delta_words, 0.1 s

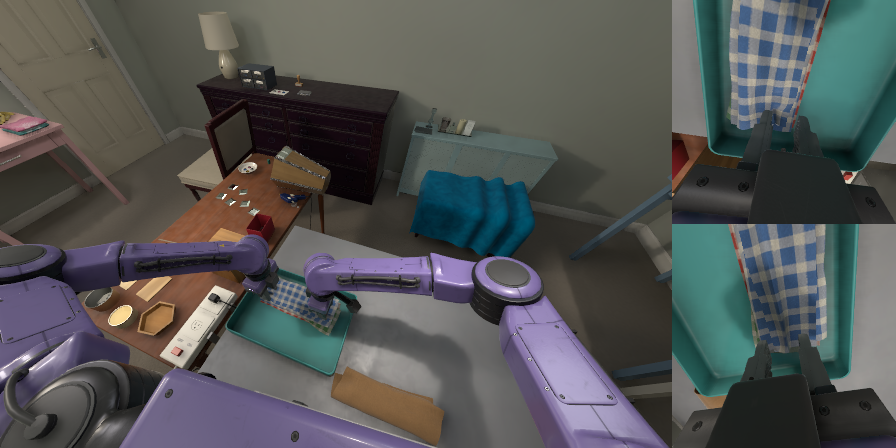R -31 660 252, 0 100 0, 35 0 94, 34. L -208 663 306, 0 100 -1, -35 0 -94, 28. Base. Camera 730, 0 75 66, 100 0 0

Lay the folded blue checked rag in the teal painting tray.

R up 9 tipaway 0 L up 9 tipaway 0 B500500500
